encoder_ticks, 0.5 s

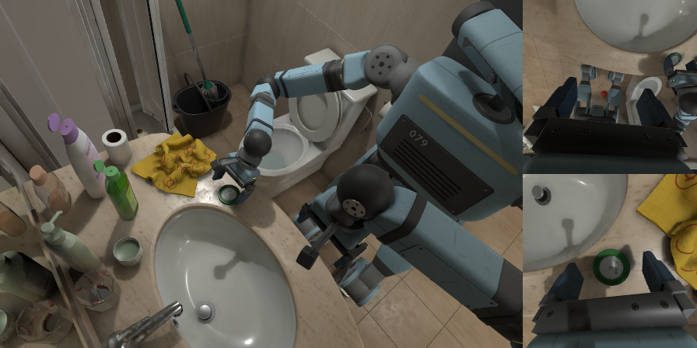R joints 30 47 -34 119 -140 87 -141, 572 -311 962, 50 4 -87, 9 -100 0, 94. L joints 107 14 -88 85 -74 97 -107, 580 -8 1232, 0 0 -100, 0 -100 0, 94. Torso joints 315. Camera 869 43 1755, -43 -36 -83, -79 60 15
2395,2579,1663,3397,450,3040,441,94,3262,2204,1048,3019,1203,3153,830,94,315

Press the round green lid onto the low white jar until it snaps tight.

2374,2568,1652,3371,423,3005,433,94,3262,2204,1048,3019,1203,3154,829,94,315
